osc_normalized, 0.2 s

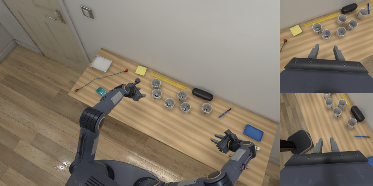R 450 -441 242, 31 53 -79, 87 -50 0, 26. L 623 54 227, 46 -37 -81, -63 -78 0, 50. Camera 60 -153 1502, 39 15 -91, 29 -96 -4

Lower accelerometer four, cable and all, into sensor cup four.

done
